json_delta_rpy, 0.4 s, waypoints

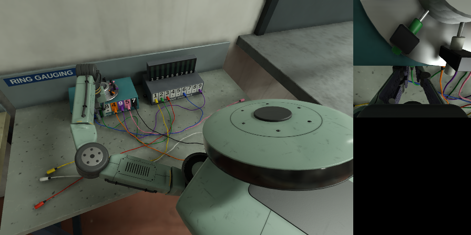R 792 -23 57, -1 0 -100, -50 -86 0, 13. Base. Camera 168 288 792, 34 -55 -76, -80 -60 8

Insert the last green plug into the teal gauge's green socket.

{"arm": {"position": {"x": -1.3, "y": 0.8, "z": -0.2}, "rotation": {"roll": -0.4, "pitch": -0.5, "yaw": 0.3}, "grip": 0.19}, "base": {"forward": -0.3, "left": 0.3, "turn_left": 0.0}}
